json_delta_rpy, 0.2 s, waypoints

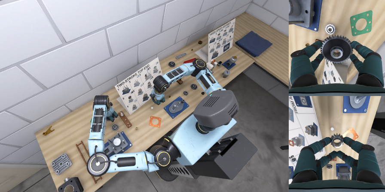R 366 -6 205, -1 -1 -100, -100 -1 1, 26, tips 19 -20 131, 19 22 131, -19 6 126, -19 -6 126. L 472 317 180, 0 0 -100, 95 31 0, 65, tips 19 40 131, 19 -41 131, -19 -42 131, -19 42 131. Base. Camera 102 346 1068, 35 -31 -88, -60 -80 4

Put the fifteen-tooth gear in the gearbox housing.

{"right": {"position": {"x": -0.6, "y": 0.3, "z": 0.4}, "rotation": {"roll": -0.1, "pitch": 0.0, "yaw": 0.0}, "grip": 0.10, "thumb": {"thumb_x": 0.0, "thumb_y": 13.5, "thumb_z": -4.7}, "index": {"index_x": 0.0, "index_y": -22.8, "index_z": -8.9}, "middle": {"middle_x": 0.0, "middle_y": -5.8, "middle_z": -2.4}, "ring": {"ring_x": 0.0, "ring_y": 5.1, "ring_z": -2.7}}, "left": {"position": {"x": -0.5, "y": 0.2, "z": 1.5}, "rotation": {"roll": -0.1, "pitch": 0.0, "yaw": 0.0}, "grip": 0.45, "thumb": {"thumb_x": -1.0, "thumb_y": -21.1, "thumb_z": -2.4}, "index": {"index_x": 4.0, "index_y": 36.0, "index_z": -9.0}, "middle": {"middle_x": 4.0, "middle_y": 37.0, "middle_z": -9.0}, "ring": {"ring_x": 4.0, "ring_y": -37.0, "ring_z": -9.0}}, "base": {"forward": -9.9, "left": -50.9, "turn_left": 0.1}}
